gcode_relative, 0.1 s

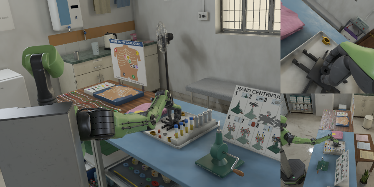R 679 -516 32, 0 0 -100, 69 -72 0, 23, tips 15 27 124, 24 65 125, 6 65 125, -10 40 64. Base. Camera -906 -320 791, 94 -1 -33, -4 -99 -10

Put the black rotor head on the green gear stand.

G91 G1 X0.3 Y-0.5 Z6.9 A0.0 B0.0 C0.0 S7.8
M100 (index) -0.1 -1.7 -0.5
M100 (ring) 0.0 0.0 -1.3
